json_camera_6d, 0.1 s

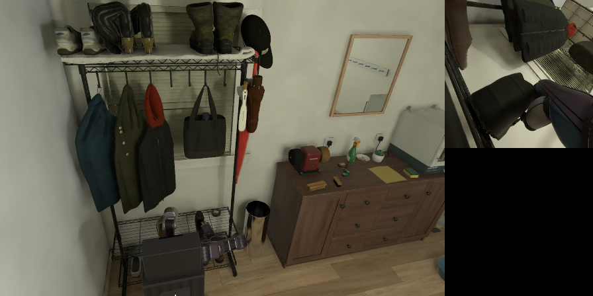R -147 583 1995, -32 -15 94, -44 -85 -28, 0, tips -1 43 98, 17 33 100, 6 53 107, -11 44 100, -23 43 92. Camera 1561, 4 -87 -50
{"arm": {"position": [-0.147, 0.583, 1.995], "rotation": [-0.841, 0.501, -0.206, -0.439, -0.853, -0.283], "gripper": 0.000, "thumb": [-0.001, 0.043, 0.098], "index": [0.017, 0.033, 0.100], "middle": [0.006, 0.053, 0.107], "ring": [-0.011, 0.044, 0.100], "little": [-0.023, 0.043, 0.092]}}

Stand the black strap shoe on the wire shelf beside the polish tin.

{"arm": {"position": [-0.147, 0.582, 1.994], "rotation": [-0.841, 0.500, -0.207, -0.438, -0.853, -0.282], "gripper": 0.004, "thumb": [0.009, 0.026, 0.104], "index": [0.019, 0.053, 0.105], "middle": [0.004, 0.054, 0.105], "ring": [-0.011, 0.052, 0.101], "little": [-0.023, 0.054, 0.092]}}
